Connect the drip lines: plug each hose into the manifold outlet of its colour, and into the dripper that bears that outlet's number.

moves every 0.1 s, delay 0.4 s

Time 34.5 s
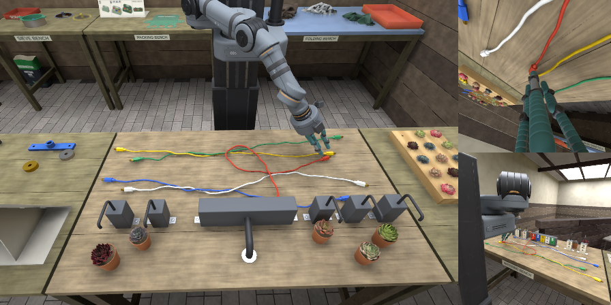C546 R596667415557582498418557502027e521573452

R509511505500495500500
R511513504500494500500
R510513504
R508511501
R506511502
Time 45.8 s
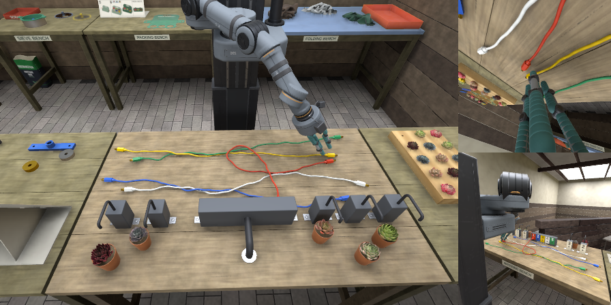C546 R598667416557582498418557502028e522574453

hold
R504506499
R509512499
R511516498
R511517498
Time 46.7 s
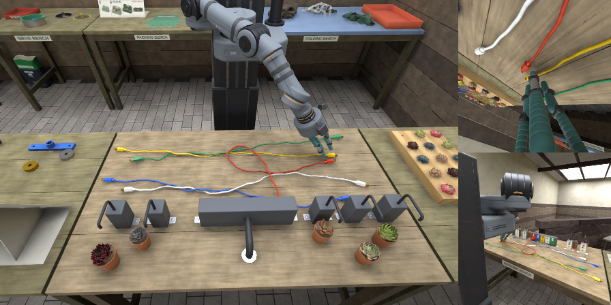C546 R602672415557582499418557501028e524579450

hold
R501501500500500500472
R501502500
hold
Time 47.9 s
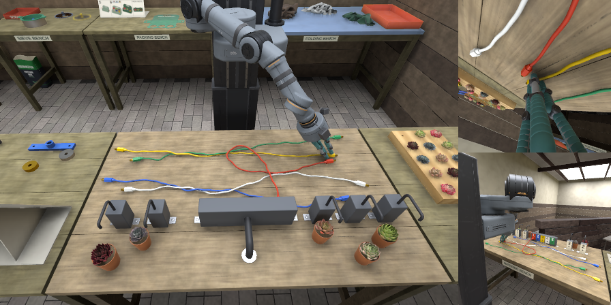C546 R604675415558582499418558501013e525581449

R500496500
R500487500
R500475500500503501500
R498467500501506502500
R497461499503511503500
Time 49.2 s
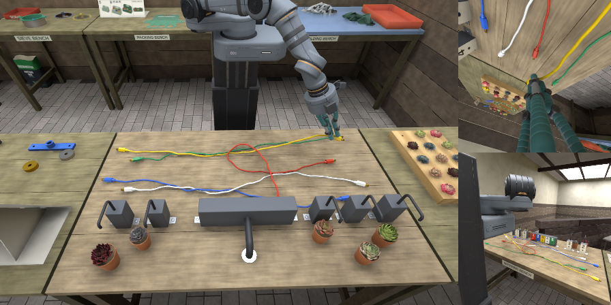C546 R599643412546588490419547535013e529541448

R464496475509514500500
R464502475508515498500
R464504475506516497500
R463505476502517497500
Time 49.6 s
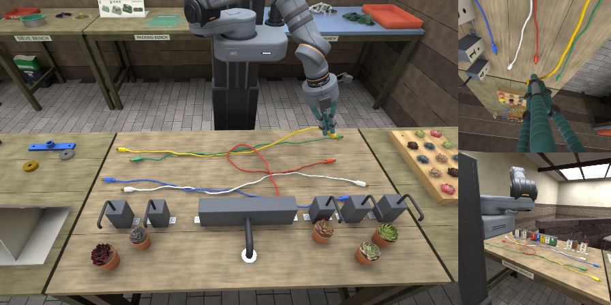C546 R587634403540591495427536558012e524530440

R462505478499518497500
R463505481497519498500
R465504484495519500500
R467504487494518502500
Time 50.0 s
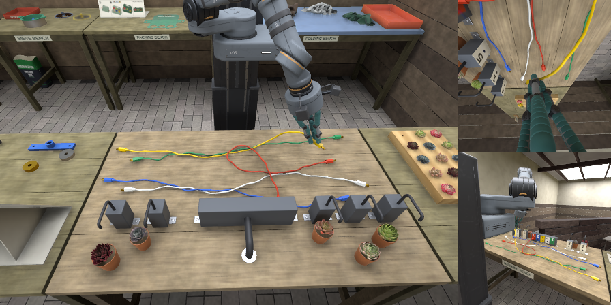C546 R572636392542591493444532577012e514531434

R467504489493518503500
R467505491493518503500
R466505493493518504500
R465505494493517505500
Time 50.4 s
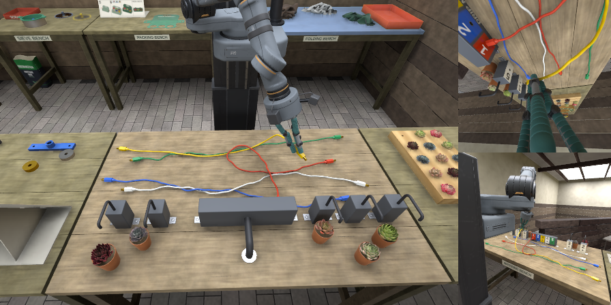C546 R556638383539589476468538587012e506531438

R463506495492516507500
R457510496492513508500
R451515495492510509500
R453525491493507508500e492522498
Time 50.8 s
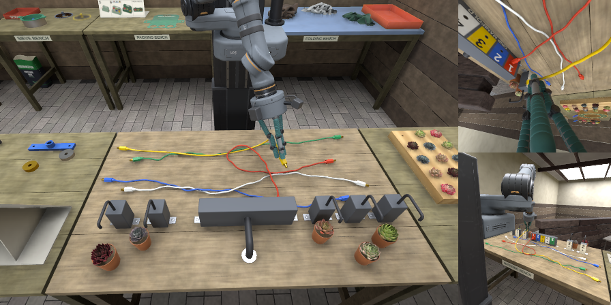C546 R542640379526587457490547588012e504530444

R462534487494505507500
R478541485496504505500
R492540484497502503500
R499533484499501502500
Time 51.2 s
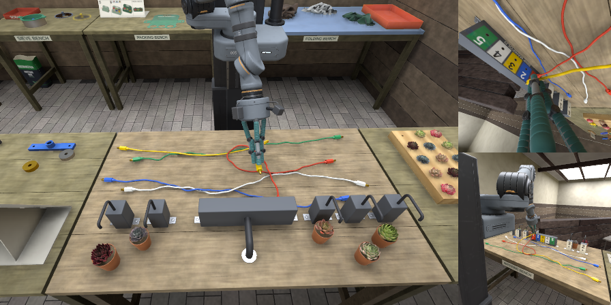C546 R522646376509582444497556583012e502535445

R501525485
R501515487
R501507490
R501501494
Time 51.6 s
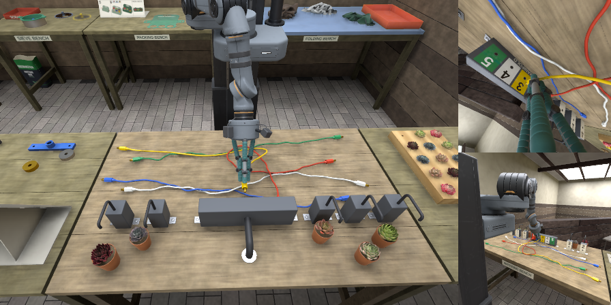C546 R516663369502580440498560580012e503551438

R501500498
R500500499
hold
hold
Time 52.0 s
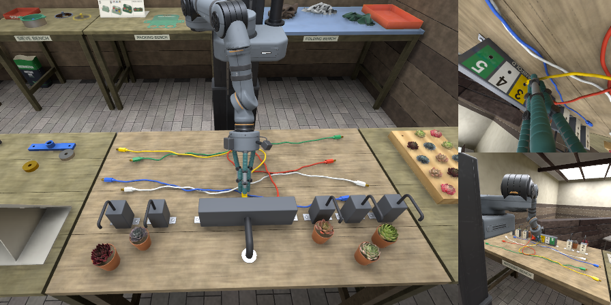C546 R517667364502580440498560580012e503556434

hold
R501499499500499500500
R501499497500498500500
R500499496500498500500
R500500496
R500500495
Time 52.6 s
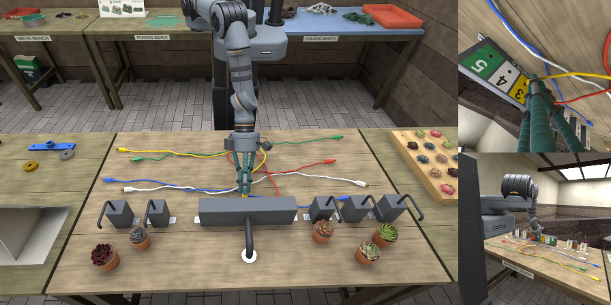C546 R517667364502580440497560580012e503556434

R500500495
R500500494
R500499494
hold
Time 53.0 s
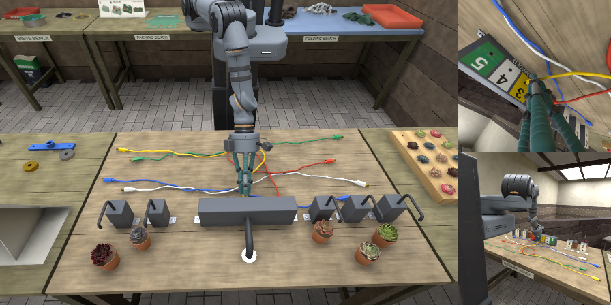C546 R517667362503580440496560580012e502556433

R501499496
hold
hold
R500499492
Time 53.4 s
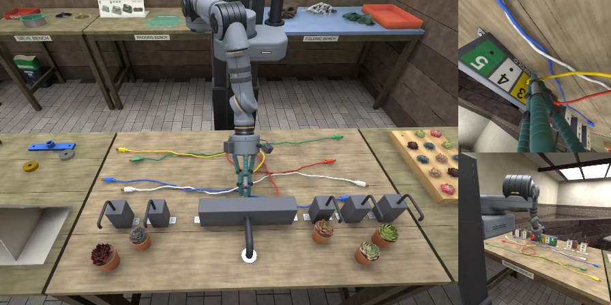C546 R517667361503581441495559581012e502556431

R500500488
R500500486
R500500485
R499500481
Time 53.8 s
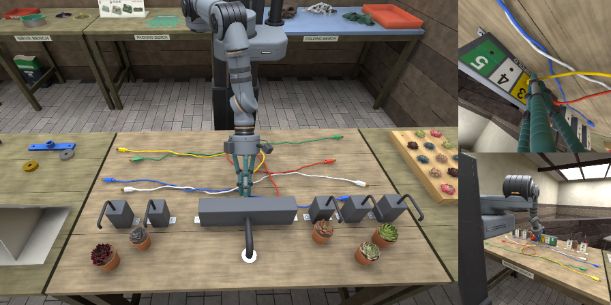C546 R517667361503581441496559581012e502556431

R500500478
R499500477
R499500474
R499500473
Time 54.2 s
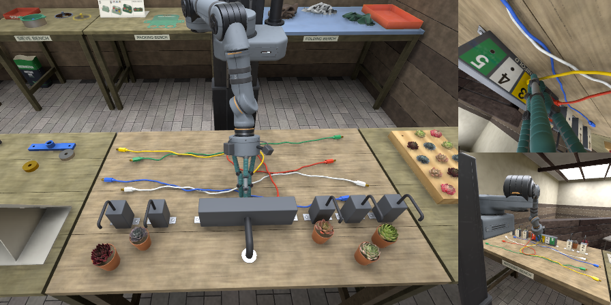C546 R517667359503581442495558581012e502556428

hold
hold
R499501482
R500501491
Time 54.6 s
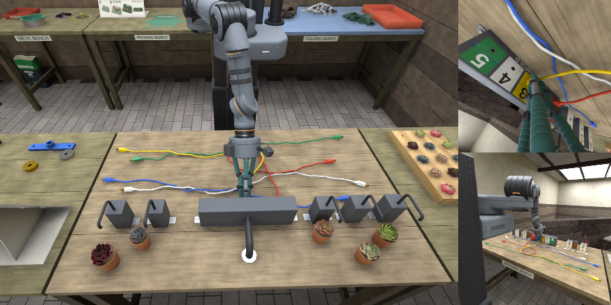C546 R517667358503583444495556582012e503556426

R500501497
R501501502
R501501503
hold
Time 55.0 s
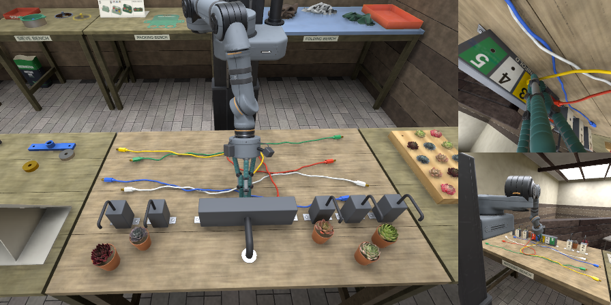C546 R517667358503582443495557582012e502556428

hold
R500500500500500500500
hold
hold
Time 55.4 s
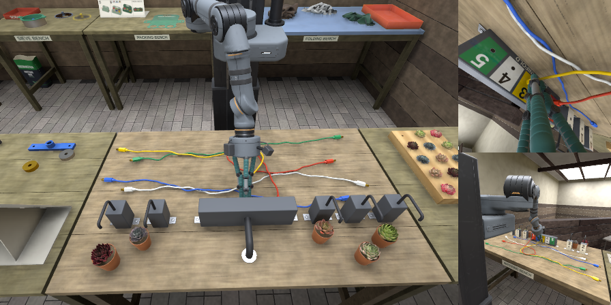C546 R517667358503580440496560580012e502557430

hold
R500500501500500500516
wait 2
R500500500
hold
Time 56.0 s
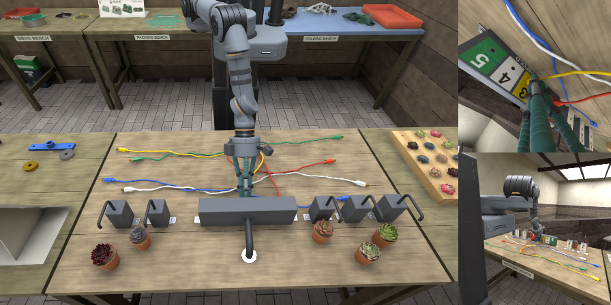C546 R517667358503580440496560580012e503557430

hold
R500498502
R499493507501500500500
R495488512501501500500
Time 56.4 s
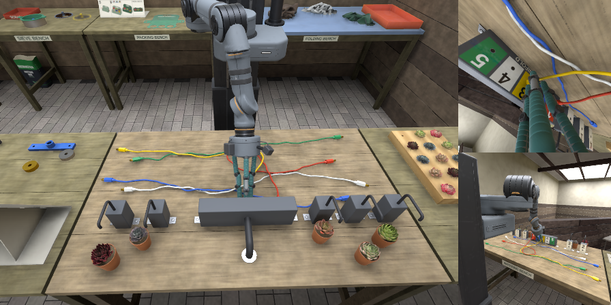C546 R517667358503580440496560580028e503557430

R486485515500505500500
R476485514500510500500
R468489511500515500500
R464493508501518500500
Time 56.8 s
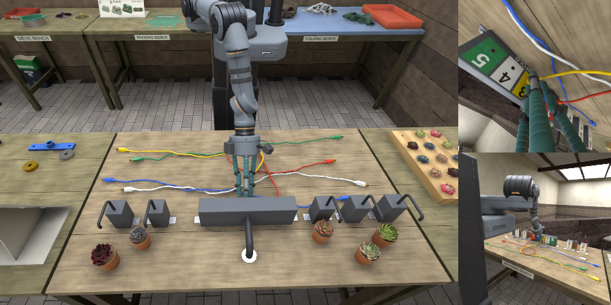C546 R517665360503580441496560580028e502553432

R463496506501520500500
R462497505501520500500
R462498505500520500500
R462499505500520500500
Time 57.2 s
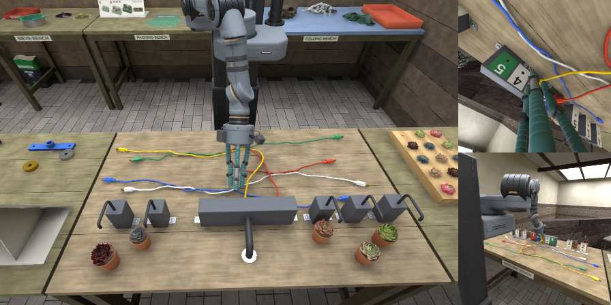C546 R505659366493580441510560580028e500547434

R462500505501520500500
R462500504501520500500
R462500504500519501500
R462499504500519501500e489502490
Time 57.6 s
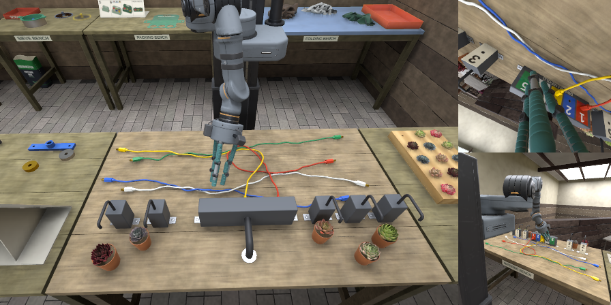C546 R489658367477581446533559574028e497544430

R463499505500520500500
R463500504500520500500
R463500504501519500500
R463500504501519500500
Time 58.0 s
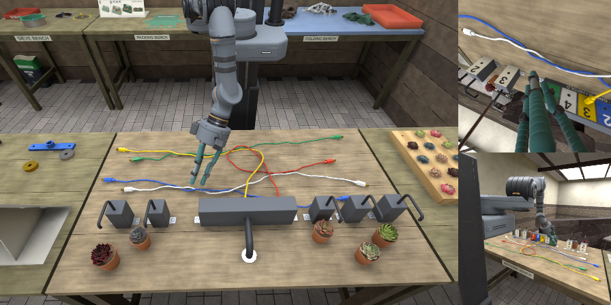C546 R472658368462581455553558561028e493544424

R463500504500519500500
R463502505500519501500
R463503505500519501500
R464505504500519500500
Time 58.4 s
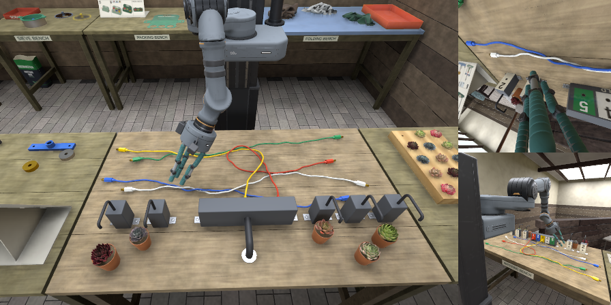C546 R456658369451582469569558543028e486544417

R463507504500519500500
R465509503500516500500
R471512502500510500500
R479513501500504501500
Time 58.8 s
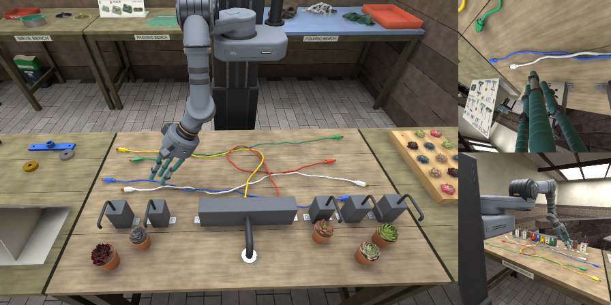C546 R440659371445582485579557522028e479548411

R487512501
R493508500
R497504499
hold
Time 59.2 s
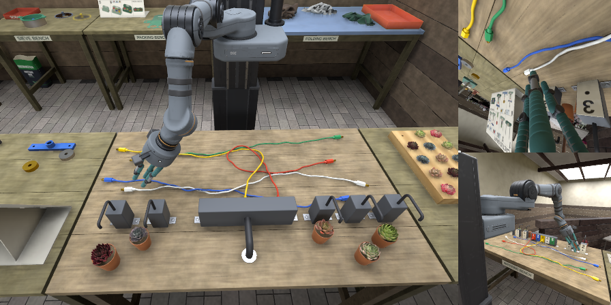C546 R426663371443582497582557506028e472555407

R500500500
hold
hold
R495506500500501500500
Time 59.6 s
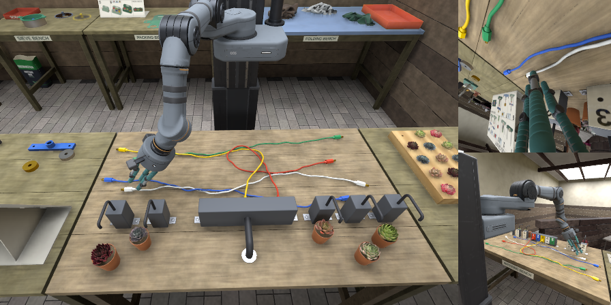C546 R423667371443582497582558506028e471557407

R490512500
R487516500
R488516499
R490513500
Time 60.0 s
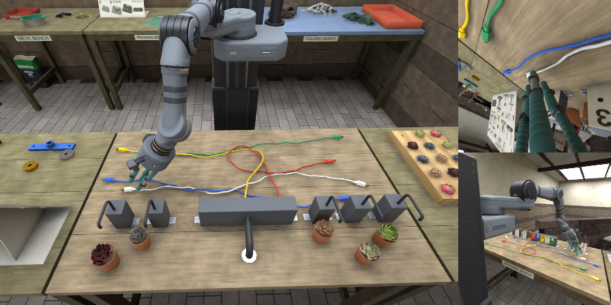C546 R423667371442582496582558505028e470558407

R494508500
R497504500
hold
hold
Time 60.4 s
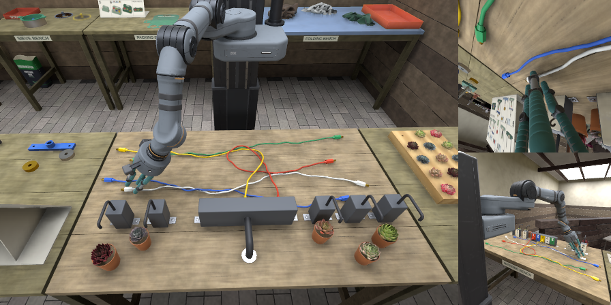C546 R418673371443582497582557505028e467565407

R500501500500500500472
R500502500
hold
hold
